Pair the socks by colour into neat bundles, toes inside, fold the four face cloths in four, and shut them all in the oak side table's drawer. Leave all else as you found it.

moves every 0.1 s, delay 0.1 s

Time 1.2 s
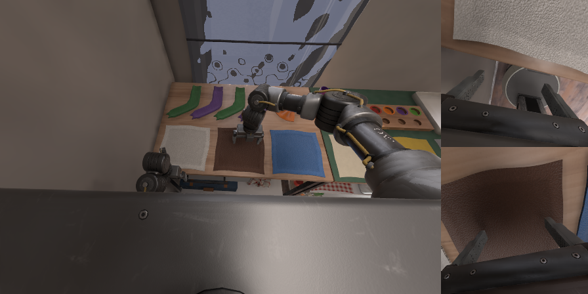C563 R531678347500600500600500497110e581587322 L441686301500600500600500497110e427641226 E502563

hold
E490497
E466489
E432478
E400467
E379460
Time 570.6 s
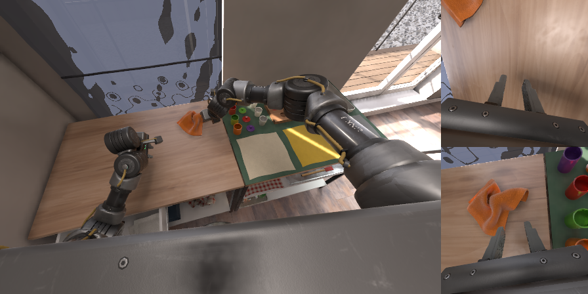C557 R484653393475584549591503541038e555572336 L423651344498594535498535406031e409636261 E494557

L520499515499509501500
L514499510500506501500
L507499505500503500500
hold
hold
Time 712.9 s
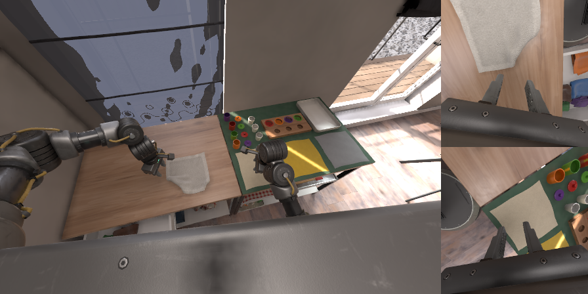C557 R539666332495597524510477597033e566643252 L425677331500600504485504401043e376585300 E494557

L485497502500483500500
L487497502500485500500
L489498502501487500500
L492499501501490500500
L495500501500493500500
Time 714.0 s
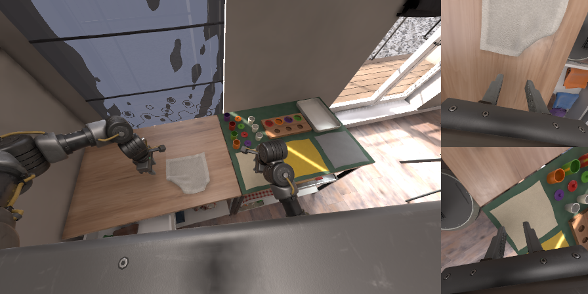C557 R539666332495597524510477597033e566643252 L417675332499600505517505401043e372584297 E494557

R500509500e500508500 L500508500e500508500
R500517500e500517500 L501517500e500517500
R500524500e500523500 L500524500e500523500
R500525500e499523499 L500526501e500524500
R500524500e500523500 L500524500e500523499
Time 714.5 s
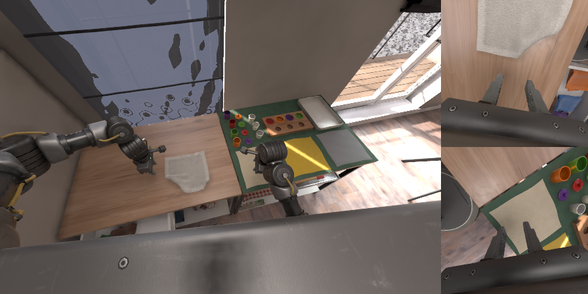C557 R539668332495597524510477597033e566643251 L417677333499600505517505401043e373585297 E494557

R500518500e500522503 L500518499e499520500
R500508500e500513503 L500508500
Re500504501
hold
hold
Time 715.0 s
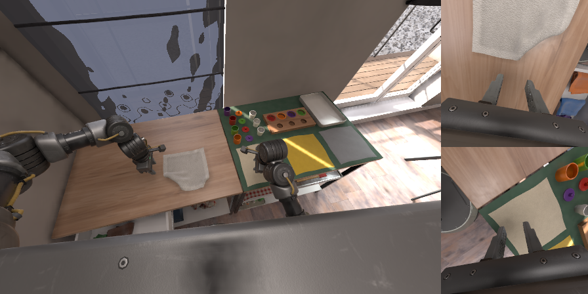C557 R539666332495597524510477597033e566643252 L417675333499600505516505401043e372584297 E494557

hold
hold
R497501505499499500500
R492502511499498500503
R486504519498498500500
R481505524497497500500
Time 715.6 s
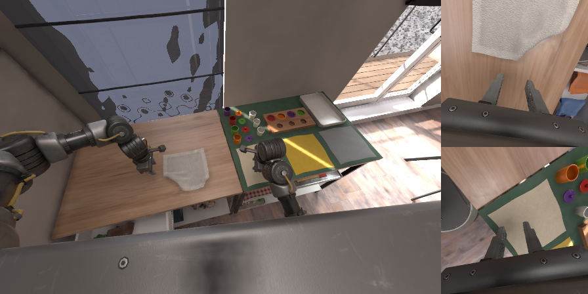C557 R537667335494597523508478597036e563643256 L417676333499600505516505401043e372584297 E494557

R476507529497496501500
R473508531497495501500
R472509530497494500500
R472508528496494500500
R472509525496495500500
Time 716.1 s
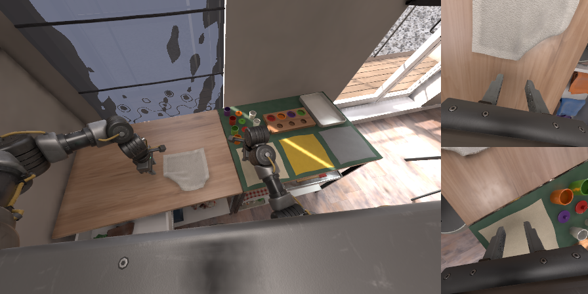C557 R524671350492598516500484599036e551639272 L417676332499600505516505401043e372584297 E494557

R472510522496495500503
R472511518497495500500
R474510515497495501500
R484506509
hold
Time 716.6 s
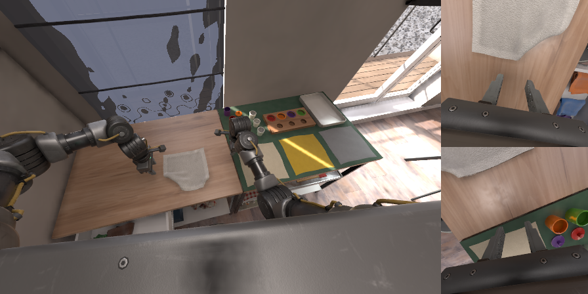C557 R510677360491599508491491599039e542633283 L417676332499600505516505401043e372584297 E494557

hold
R501500499500499500500
R494503502499498500500
R483507506498497500500
R481508506498497500500
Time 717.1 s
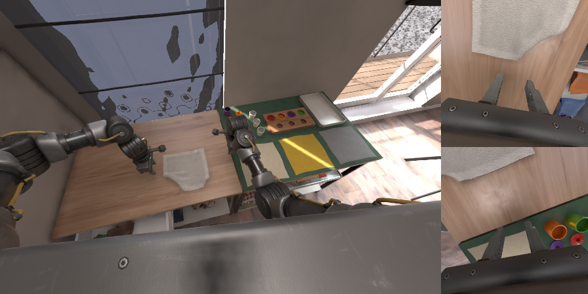C557 R508678361490599507489492599039e539631286 L417675333499600505516505401043e372584297 E494557

R490504504498498500500
Re500497506
R496501500500499501500 L501499499
R487507500498497501500
R482509502497496500500
